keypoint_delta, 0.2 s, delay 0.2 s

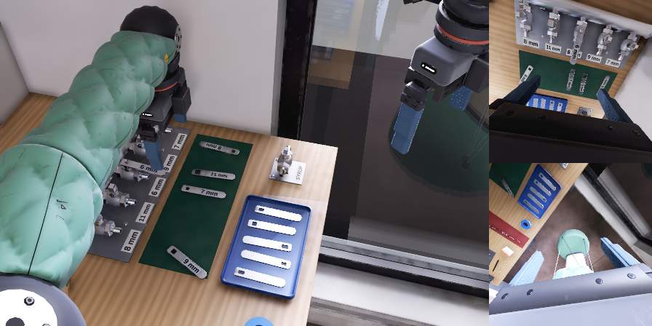R 236 420 451, 0 100 0, 76 0 64, 110. L -132 616 612, 1 100 -1, 25 0 97, 110. Camera 767, 0 74 67, 100 0 0

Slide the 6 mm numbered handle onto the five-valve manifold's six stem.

done
